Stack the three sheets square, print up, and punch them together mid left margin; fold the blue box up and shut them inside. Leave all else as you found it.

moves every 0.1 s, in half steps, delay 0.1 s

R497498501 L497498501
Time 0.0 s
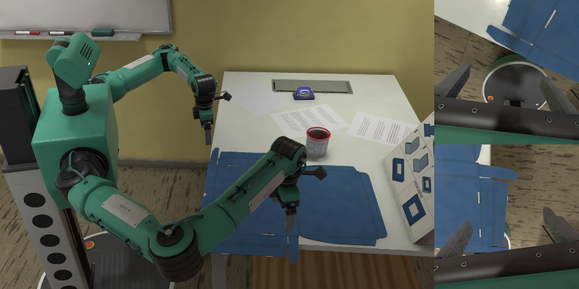C536 R544717454499600500518500402110e479675389 L488735579501600500518500402110e446690660

R497494501 L497494501
R497480501e503484503 L497482501e501484498
R498464499e503468503 L500466500e503468499
R498450499e503458503 L498452499e503458499
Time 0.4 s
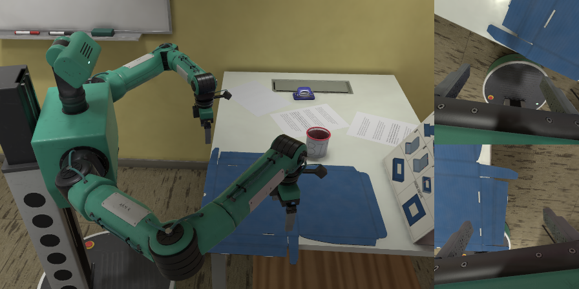C536 R545714454499600500518500402110e479674389 L488732579501600500518500402110e446689660

R497448501e505458504 L497448501e503458499
R497450501e505456504 L497450501e501456498
R497452501e503454503 L500452500e501454498
R498456499e503456503 L498456499e503458499
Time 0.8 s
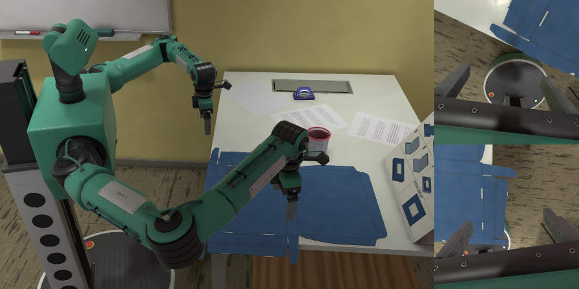C536 R544704454499600500518500402110e479665389 L488722579501600500518500402110e446679660

R497456501e503458503 L497456501e501460498
R497460501e503460503 L497460501e500462500
R497460501e505462504 L497462501e501464498
R498468499e504464501 L498468499e501466498
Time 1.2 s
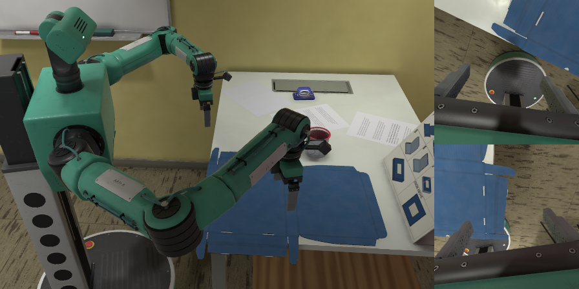C536 R544695454499600500518500402110e479656389 L488713579501600500518500402110e446670660

R498482499e502474501 L498482499e498478499
R497494501e505494504
Re503502503
R499496502
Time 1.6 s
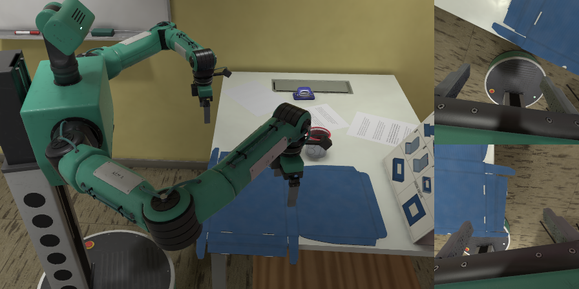C536 R544692454499600500518500402110e479651389 L488710578501600500518500402110e446665660

hold
hold
B503502504
B510505514
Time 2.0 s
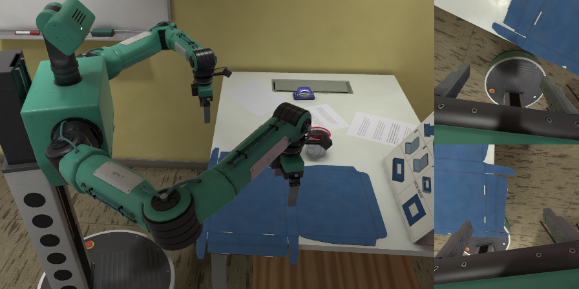C536 R545692454499600500518500402110e479651389 L488710578501600500518500402110e446665660

B519510526
B528515537
B535519547
B541523557
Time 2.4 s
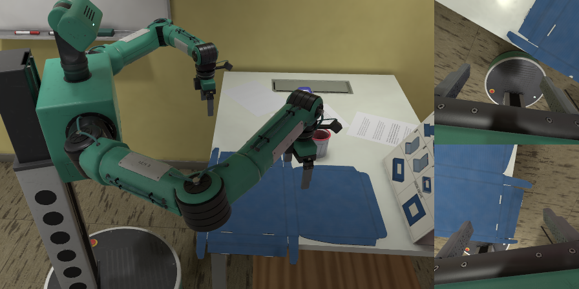C536 R557692475499600500526500404110e494651401 L490710594501600500526500404110e443665669

B547527566
B551530572
B554533577
B557534581
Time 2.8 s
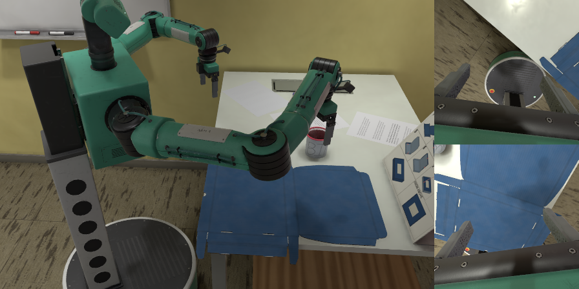C536 R579692525499600500545500411110e529651438 L490710629501600500545500411110e430665693

B558534581
B557534581
B555533578
B552531574
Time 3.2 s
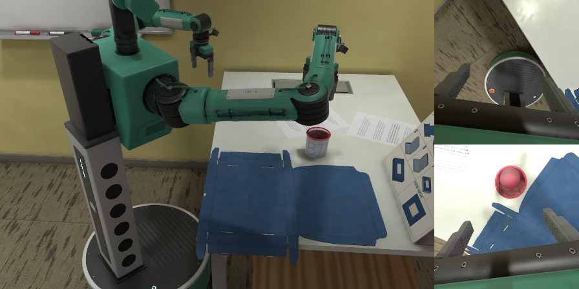C536 R591693591499600499564500424110e563651495 L481710671500600500564500424110e407665719

B548528567
B543525560
B536520551
B529516540
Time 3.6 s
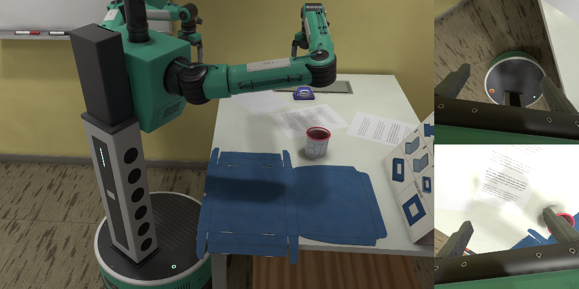C536 R590692645499600499578500437110e581651547 L466710703501600500578500437110e383665736

B521511529
B512507517
hold
L500496496
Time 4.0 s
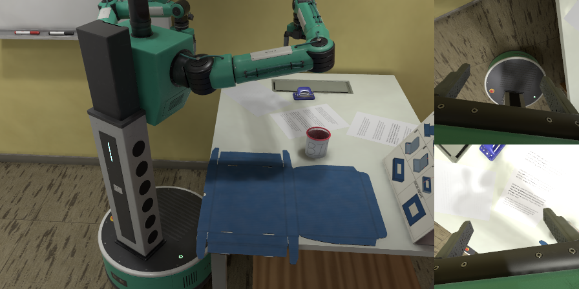C536 R586692666500600499582500443110e586651572 L458710714501600500582500443110e371665742

hold
hold
hold
hold
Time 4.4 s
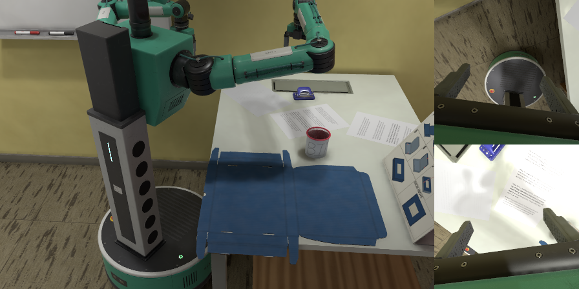C536 R586692665499600499582500443110e586651573 L458710714501600500582500443110e371665742

hold
hold
R483518517500474500500
R465536533500448500500
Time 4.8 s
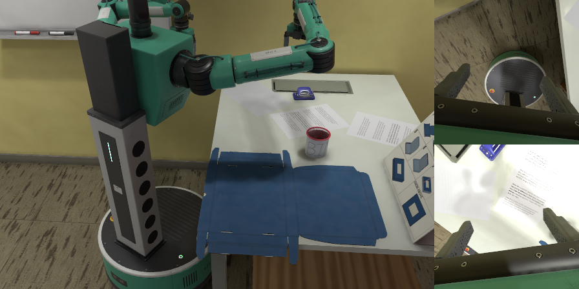C536 R586692666499600499583500444110e586651573 L458710714501600500582500443110e371665742

R457546543501434498500
R457544543501434498500
R458546541500434500500e497514544
R458544541500436500500e496514548
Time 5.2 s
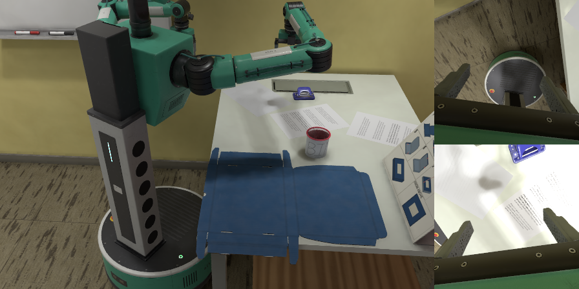C536 R577702675500600499599500488110e586654580 L458710714500600500582500443110e371665742

R458544541503436499500e495514545
R458544541503436499500
R458546541500436500500
R460544542500436500500
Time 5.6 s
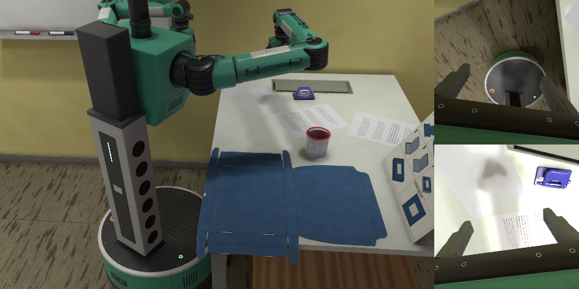C536 R569712683500600500594500534110e585657589 L458710714501600500582500443110e371665742

R458544541500434500500
R458544541501434498500
R458544541501436498500e485520554
R460544540500436500500e483518554
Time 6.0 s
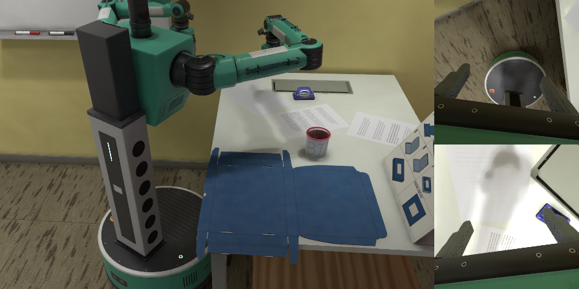C536 R560722693500600500567500574110e583662600 L458710714501600500582500443110e371665742

R458544541500436500500e480520555
R461544538500440500500e482522546
R476526523503462499500
R493506508503486499500
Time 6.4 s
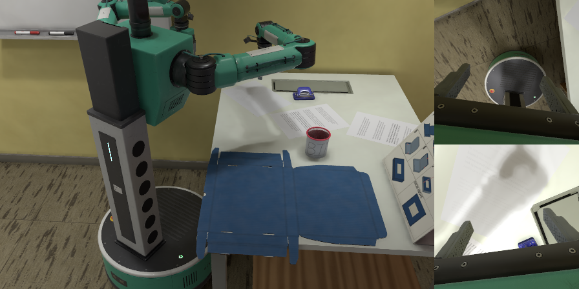C536 R552732701500600499529501596110e579666611 L458710714501600500582500443110e371665742

hold
R499498497500500500500
hold
R499504497500500500475
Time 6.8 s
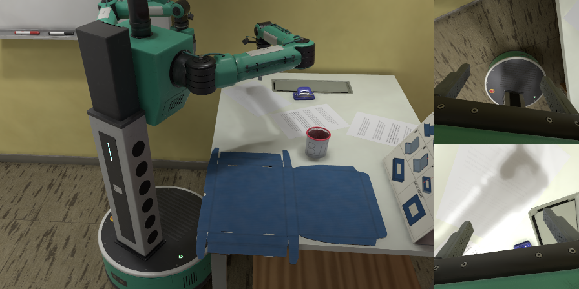C536 R552732701500600500527500596110e578666612 L458710714501600500582500443110e371665742

R495532496
R493564495
R493582495
R495582496
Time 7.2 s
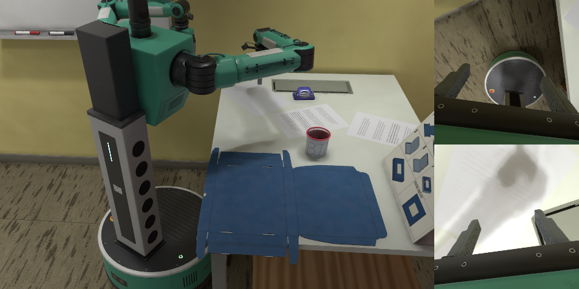C536 R551741701500600500527500596085e578670612 L458710714501600500582500443110e371665742

R497582497e493540508
R499576497e491534512
R499554497
R499530497
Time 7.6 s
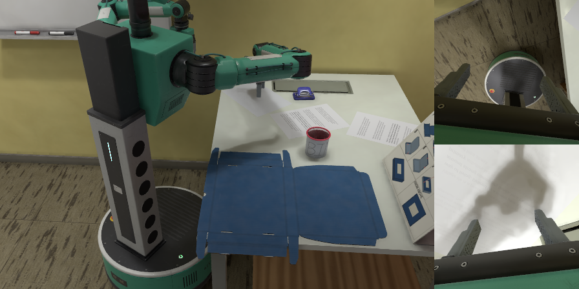C536 R551758701500600500527500596085e577678613 L458710714501600500582500443110e371665742

R501518498
R500514500
R498512499
hold
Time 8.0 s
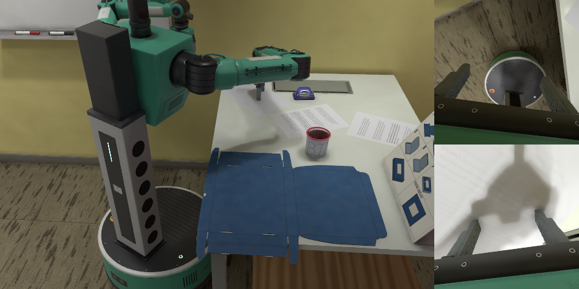C536 R551761701500600500527500596085e576680614 L458710714501600501582500443110e371665742

hold
R474508516502508501500 L491524486490492483460
R449506536502516501500 L481546471482486465460
R428506540503522499500e470508555 L472556467477482456460
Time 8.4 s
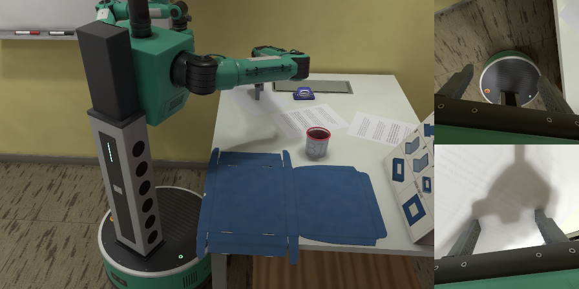C536 R548761703499600499530501595085e576681616 L457713712508600496584491446089e368667742

R424506530501526498500 L474552468477482454500
R426506503502528501500 L477550465477480454500
R430506475502532501500 L481550462477480456500
R441506448502532501500 L486550460477482456500
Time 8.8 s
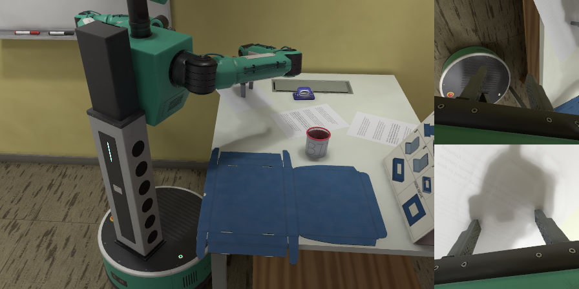C536 R533761707500600499547501588085e570682624 L452725705540590484581457461060e343678734

R450506435503530499500 L495550457479482455500
R462506427502530501500e518506466 L511556446484482455500
R470508424502528501500e519504462 L526562435488482454500
R481508428500522500500e520502461 L533556433491484458500
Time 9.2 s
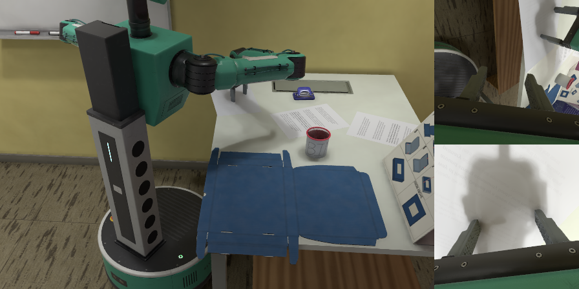C536 R523761694500600500566500575085e573683619 L453736696569570480567429478060e326683723

R490508434500518500500 L533548438491486462500
R495506438501514498500 L531542443492488467500e502584473
R498506441501510498500 L527538448493490469500e501592460
R500506446501508498500 L526532452494490472500
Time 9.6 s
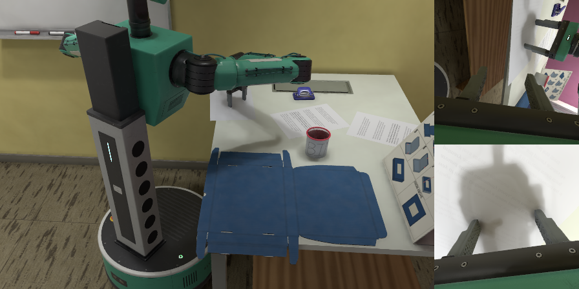C536 R521761681500600500574500567085e577683611 L459746684586548484547412489060e325698717

R500506451500506500500 L524532456495490474500
R497506447501508498500 L524534456496488473500
R494506446501508498500 L525536454494488472500
R492506445500510500500 L526538452494488472500
